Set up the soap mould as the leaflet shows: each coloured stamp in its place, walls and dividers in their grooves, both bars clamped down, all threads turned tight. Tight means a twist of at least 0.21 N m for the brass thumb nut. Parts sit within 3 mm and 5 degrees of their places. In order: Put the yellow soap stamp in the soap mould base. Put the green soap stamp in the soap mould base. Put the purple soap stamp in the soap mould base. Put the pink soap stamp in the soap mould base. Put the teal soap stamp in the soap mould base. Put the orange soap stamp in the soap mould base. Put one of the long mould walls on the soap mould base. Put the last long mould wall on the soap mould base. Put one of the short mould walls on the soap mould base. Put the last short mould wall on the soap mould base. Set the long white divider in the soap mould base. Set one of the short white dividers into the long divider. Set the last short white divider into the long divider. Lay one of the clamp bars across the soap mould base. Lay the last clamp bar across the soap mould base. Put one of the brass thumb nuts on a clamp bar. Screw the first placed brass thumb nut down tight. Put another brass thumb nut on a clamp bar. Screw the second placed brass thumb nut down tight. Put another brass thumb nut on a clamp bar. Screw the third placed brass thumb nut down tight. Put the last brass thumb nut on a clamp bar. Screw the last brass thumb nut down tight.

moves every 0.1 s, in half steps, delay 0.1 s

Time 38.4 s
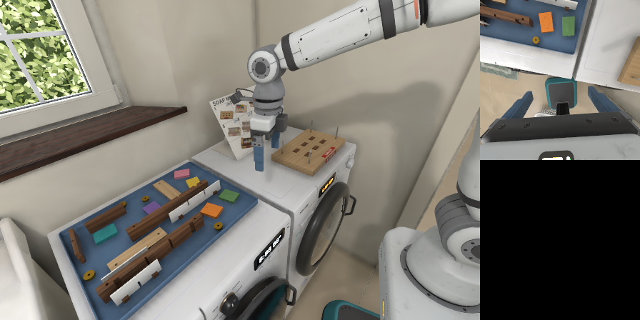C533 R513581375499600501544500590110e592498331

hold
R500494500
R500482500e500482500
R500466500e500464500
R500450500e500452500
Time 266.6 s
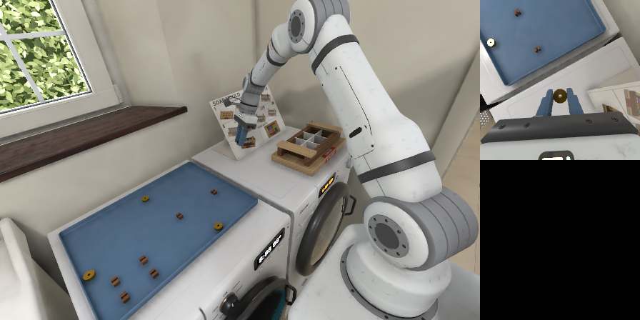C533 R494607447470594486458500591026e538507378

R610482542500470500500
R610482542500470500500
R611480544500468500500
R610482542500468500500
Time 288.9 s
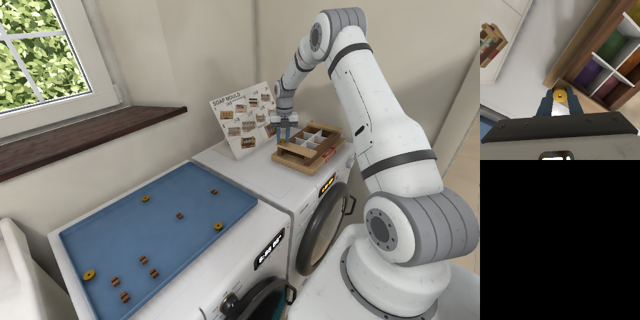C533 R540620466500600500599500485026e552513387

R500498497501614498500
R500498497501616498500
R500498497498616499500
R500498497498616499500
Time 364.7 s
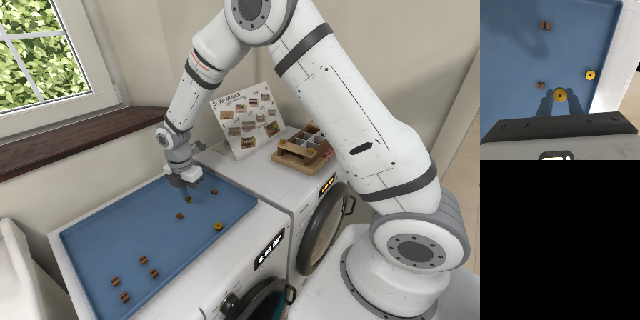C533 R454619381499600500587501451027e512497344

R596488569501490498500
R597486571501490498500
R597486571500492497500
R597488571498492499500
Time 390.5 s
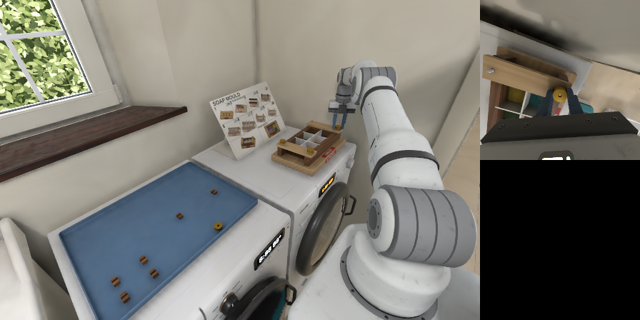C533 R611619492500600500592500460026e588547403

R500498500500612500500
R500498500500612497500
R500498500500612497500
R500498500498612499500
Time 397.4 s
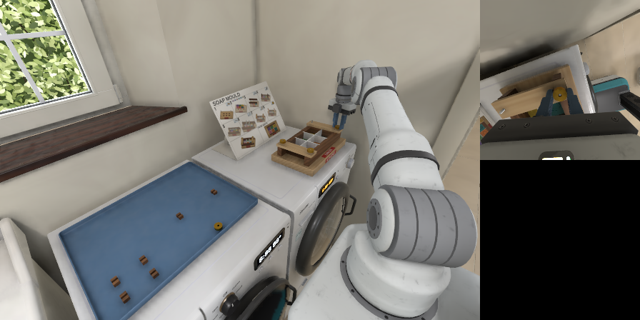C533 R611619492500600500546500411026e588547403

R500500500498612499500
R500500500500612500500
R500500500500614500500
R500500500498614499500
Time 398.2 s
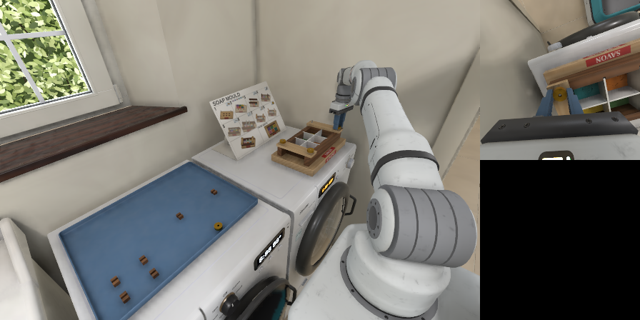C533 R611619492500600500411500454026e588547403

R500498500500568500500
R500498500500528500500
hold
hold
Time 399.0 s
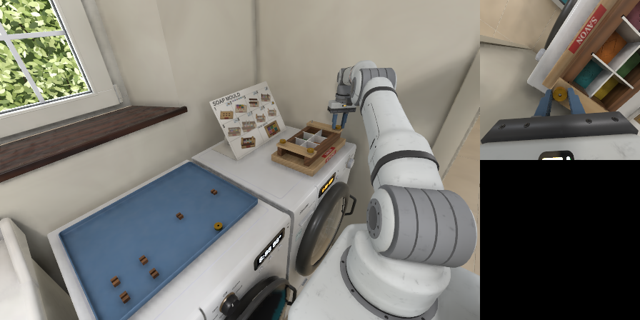C533 R611619492500600500400500503035e588548403

R500502500500492500500
R500500500500456500500
R501500498500416500500
R500500500502394501500
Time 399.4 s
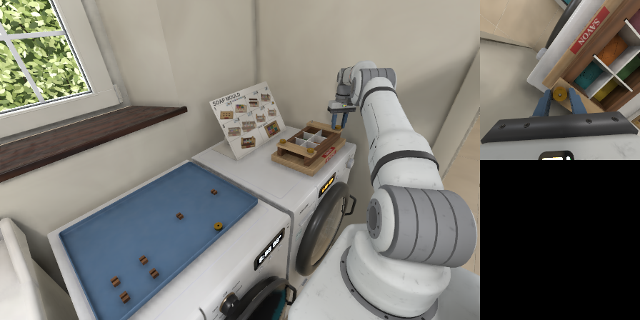C533 R611619492500600500400500492034e588548403

R500500500502390501500
R500500500502388501500
R500500497500386500500
R500498497499388502500
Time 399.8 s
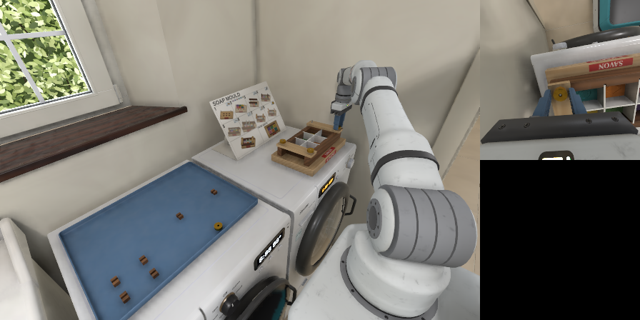C533 R611619492500600500433500426034e588547403

R500498500499388502500
R502500501502388501500
R500500500502388501500
R498498499500388500500
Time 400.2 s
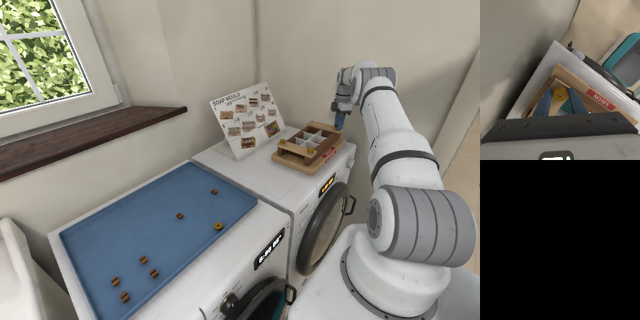C533 R611620492500600500506500400034e588547403

R500500500500388500500
R500500500499388502500
R501500498499388502500
R500500500502386501500
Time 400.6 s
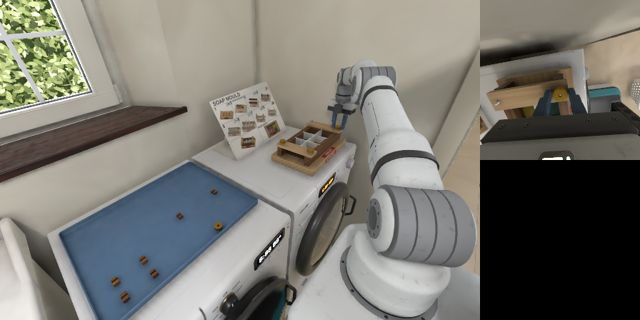C533 R611619492500600500574500433034e588547403

R500500500502386501500
R500498500500388500500
R500500500500388500500
R500500500500388500500
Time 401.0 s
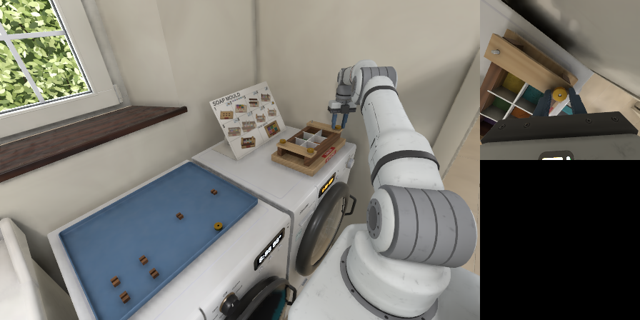C533 R611619492500600500600500506034e588547403

R500500500502388501500
R500498500502388501500
R500500500499388502500
R500498500500388500500
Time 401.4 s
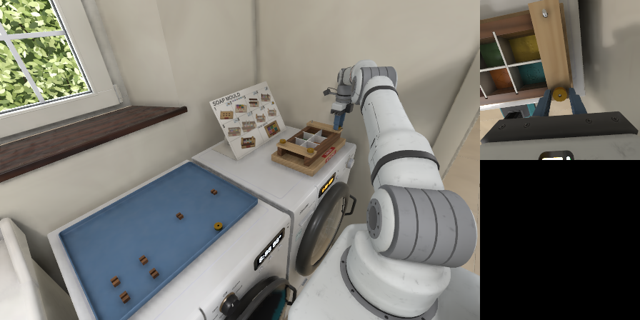C533 R611619492500600500567500575034e588547403

R500500500500394500500
R500498500500430500500
R500500500500472500500
R500502500
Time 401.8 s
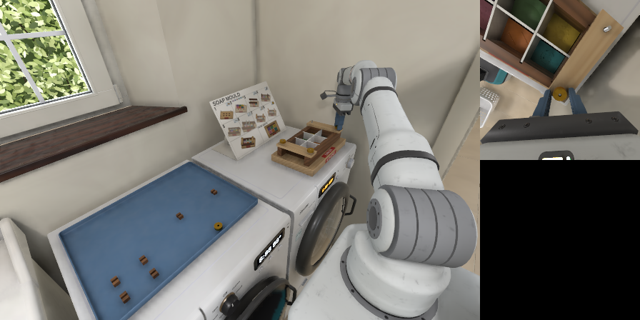C533 R611619492500600500505500600034e588548403

R500500500500500500466
hold
R500500500
hold
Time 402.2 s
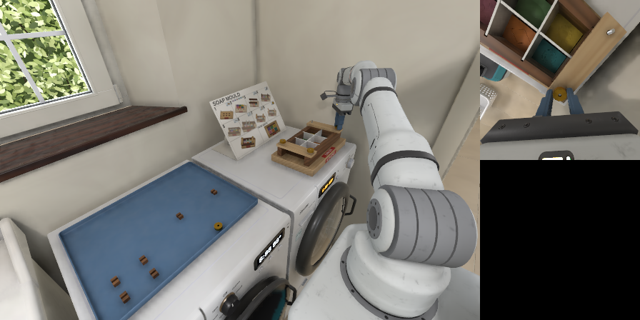C533 R611619492500600499503501600027e588548403

R500500500500508500500
R500500500500546500500
R500500500500586500500
R500500500501610498500
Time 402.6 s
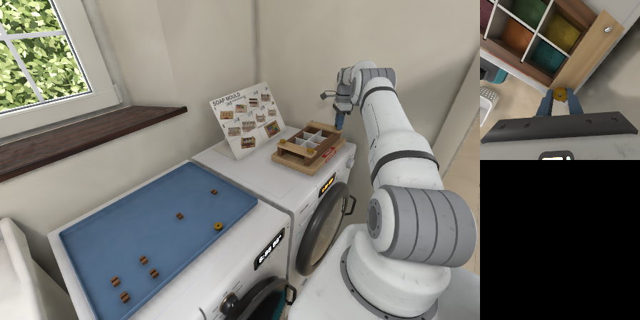C533 R611619492500600500514500599026e588548403

R500500500501614498500
R500500500498616499500
R500500500498616499500
R500500500498614499500
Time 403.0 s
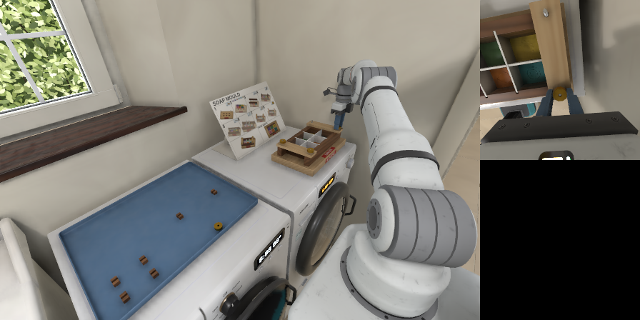C533 R611619492500600500580500560026e588547403

R500500500500614500500
R500500500501616498500
R500500500500616497500
R500500500498616499500
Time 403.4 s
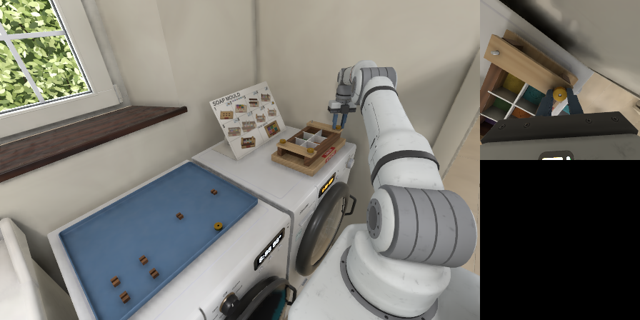C533 R611619492500600500599500485026e588547403

R500500500498614499500
R500500500498614499500
R500500500500616497500
R500500500500616497500
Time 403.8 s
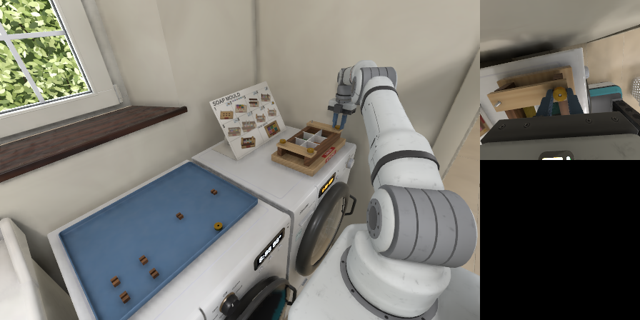C533 R611619492500600500558500418026e588547403

R500500500498616499500
R500500500500614500500
R500500500498614499500
R500500500498616499500
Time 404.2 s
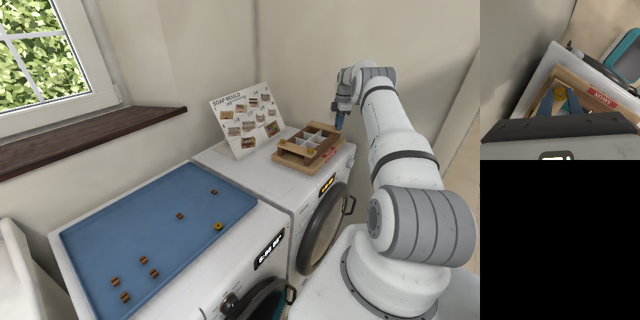C533 R611619492500600500481500402026e588547403

R500500500498610499500
R500500500500572500500
R500500500500532500500
hold
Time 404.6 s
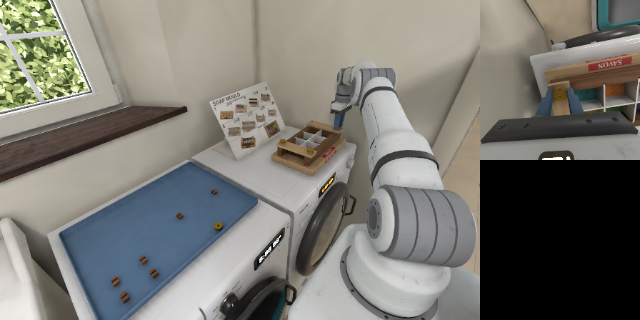C533 R611619492500600500423500436028e588548403

hold
hold
hold
R500498500501528498500
R500498500501558498500
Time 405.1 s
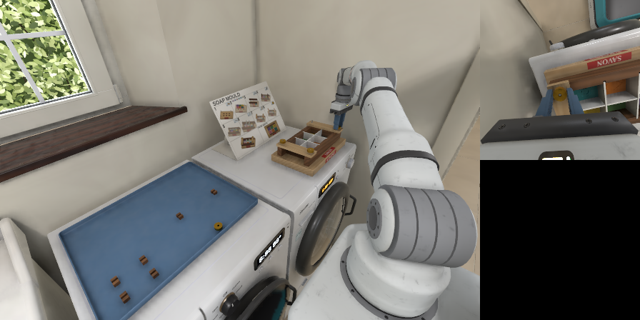C533 R611619492500600500421500439027e588548403

R500498500500574500500
R501500498500570500500
R501500498500546500500
R501500498500520500500
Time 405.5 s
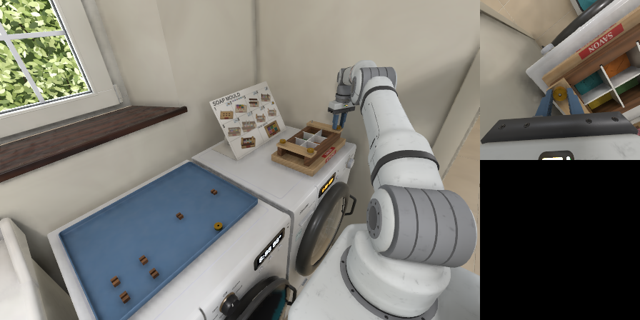C533 R611619492500600500403500477028e588547403

R500500500
hold
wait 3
R500500503
hold
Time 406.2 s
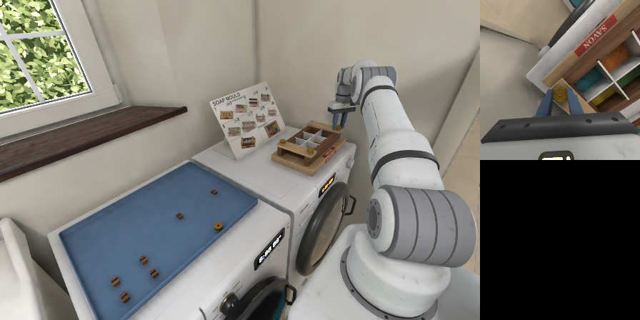C533 R611619492500600500401500486027e588547403

hold
R500500503500502500510
R500500503500502500509
R500500503500500500500
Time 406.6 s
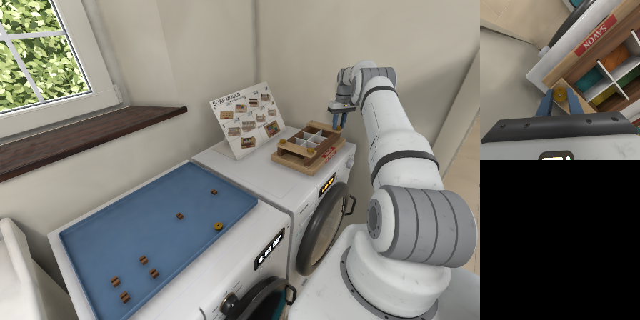C533 R611619492500600500401500486027e588547403

hold
hold
hold
R500500500500462500500
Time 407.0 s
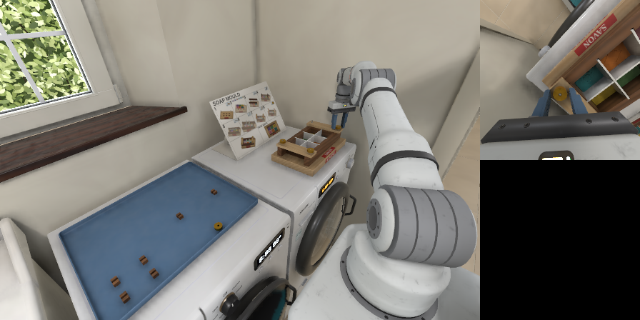C533 R611619492500600500401500486036e588548403

R500500500500422500500
R500500500502402501500
R500500500502400501500
R501500498502400501500
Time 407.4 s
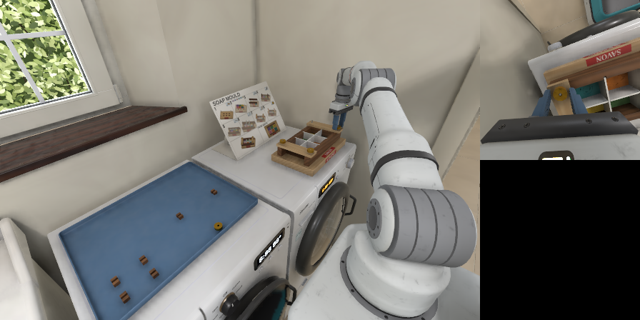C533 R611620492500600500420500440036e588548403

R498500499500406500500
R498500499500440500500
R500498500500476500500
hold
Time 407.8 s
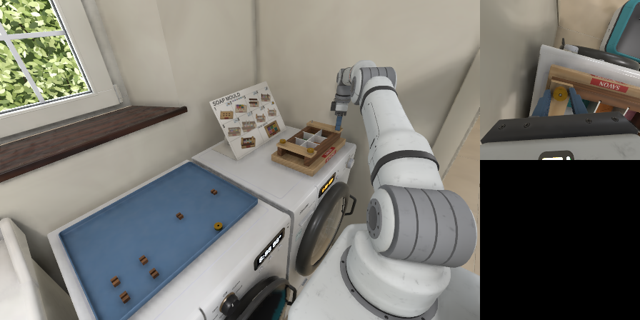C533 R611620492500600500462501408036e588547403

R500500500500500500464
hold
R500500500
hold
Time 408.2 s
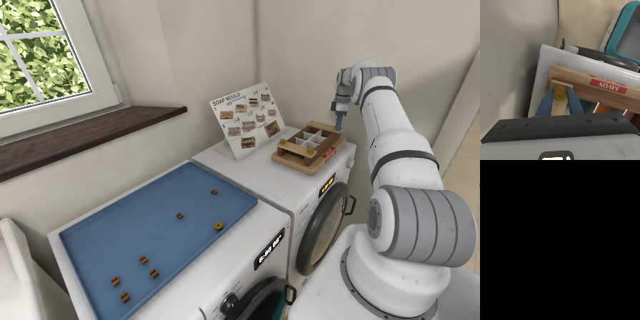C533 R611620492500600500463500407028e588547403

R502498501500504500500
R502498501500524500500
R502498501500542500500
R502498501500536500500
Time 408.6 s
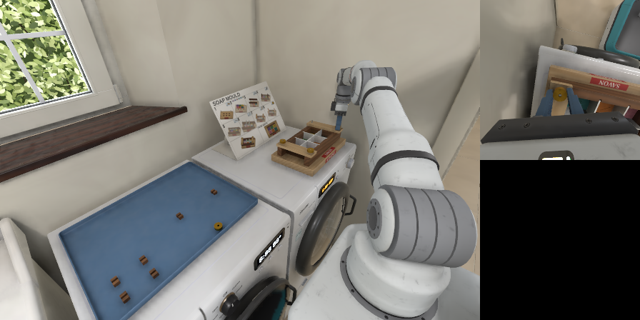C533 R611620492500600500454500411027e588547403

hold
hold
hold
R500500503500516500500
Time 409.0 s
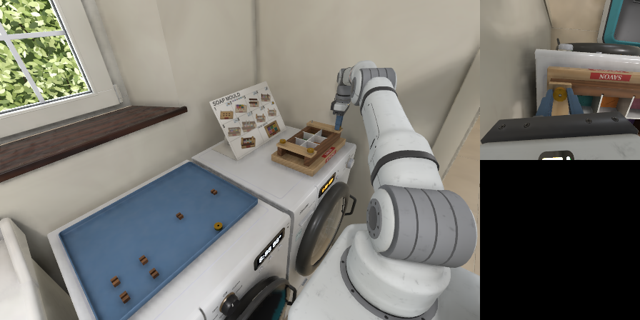C533 R611620492500600500444500417026e588548403

R500500503500528500500
R500500503501526498500
hold
hold
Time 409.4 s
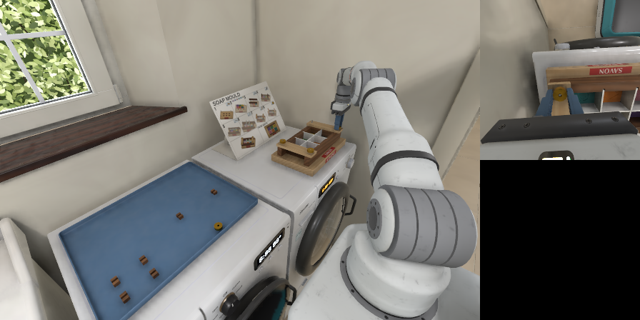C533 R611620492500600500434500425027e588548403

hold
R502500501500502500510
R502500501500502500509
hold
hold
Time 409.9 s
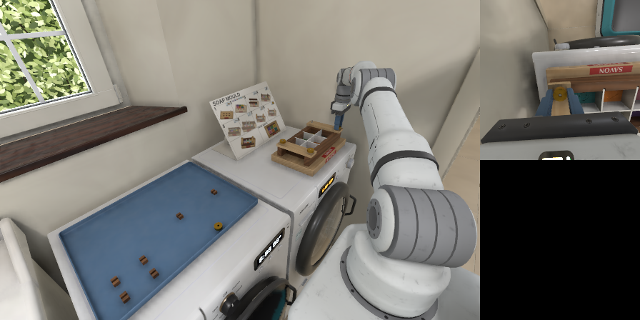C533 R611620492500600500433500426032e588548403

hold
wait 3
R498478499
R494456495500496500504
R475444480502484501500
